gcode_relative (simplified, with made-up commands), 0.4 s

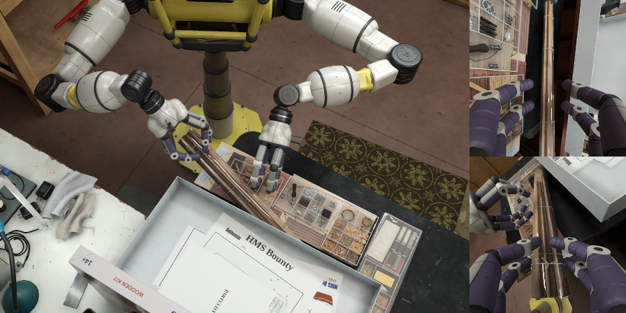R 681 -7 205, 28 60 -75, 56 -74 -38, 15, tips 29 -25 228, 29 16 226, -29 50 234, -29 -50 234. L 790 241 161, 84 -20 -50, 48 -16 86, 67, tips 29 47 235, 29 -47 235, -29 -46 235, -29 47 235. Camera 1586 178 1766, -49 -3 -87, -5 100 0

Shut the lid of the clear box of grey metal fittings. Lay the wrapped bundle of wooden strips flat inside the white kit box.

T1 G91 G1 X-1.1 Y0.9 Z1.2 A0.1 B0.2 C0.1 S19.1
T1 M100 (thumb) 0.0 0.8 -0.2
T1 M100 (index) 0.0 -0.5 0.5
T1 M100 (middle) 0.0 -0.9 0.1
T1 M100 (ring) 0.0 0.9 0.1
T2 G91 G1 X47.4 Y-19.8 Z-28.7 A-1.1 B-0.7 C0.3 S67.4
